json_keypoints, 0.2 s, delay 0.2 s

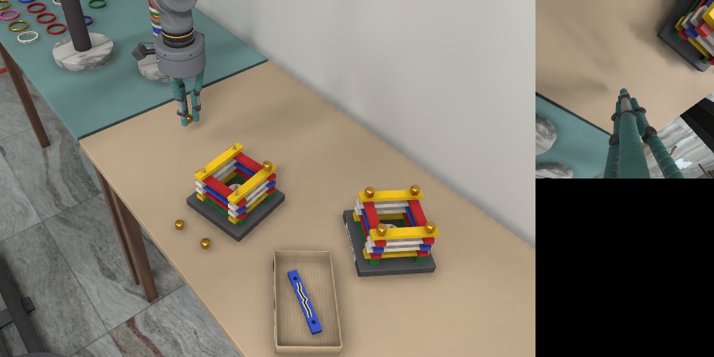R 657 155 76, 1 1 -100, -7 -100 -1, 17. Camera 256 -592 760, 45 51 -73, 78 -63 4
{"arm": {"points": [655.9, 154.5, 196.4, 658.8, 173.8, 76.5, 656.1, 136.6, 76.2]}}

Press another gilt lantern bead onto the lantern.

{"arm": {"points": [659.6, 78.4, 255.2, 661.1, 93.2, 135.3, 658.9, 64.7, 135.2]}}
